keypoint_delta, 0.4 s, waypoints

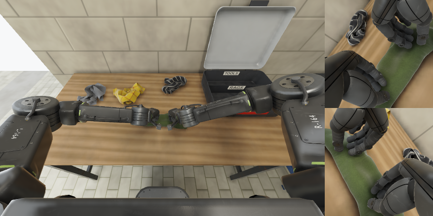R 54 558 341, 0 100 0, -38 0 93, 8, tips 13 29 104, 17 50 106, 3 50 105, -11 51 102, -23 52 92. L -39 558 343, 0 100 0, -37 0 -93, 8, tips 12 -29 104, 17 -50 105, 4 -49 105, -10 -50 102, -23 -52 92. Base. Head 0 52. Camera 602, 0 79 61, 100 0 0

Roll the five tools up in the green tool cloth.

R500503500502500496498500504t500500500i500500500m500500500r500500500l500500500 L501503500498499496502499504t500500500i500500500m500500500r500500500l500500500 B500500500
